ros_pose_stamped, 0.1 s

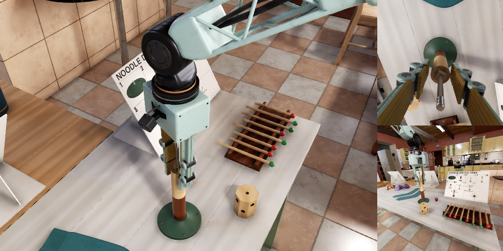R 960 -65 201, 0 0 -100, 92 -39 0, 44. Camera 653 400 856, 38 -63 -67, -86 -51 0
pose: {position: {x: 0.9598, y: -0.0648, z: 0.2007}, orientation: {x: 0.834, y: 0.551, z: 0.000, w: 0.000}}
gripper: {position: 0.0444}

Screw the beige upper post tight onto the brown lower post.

pose: {position: {x: 0.9598, y: -0.0649, z: 0.2007}, orientation: {x: 0.722, y: 0.692, z: 0.000, w: 0.000}}
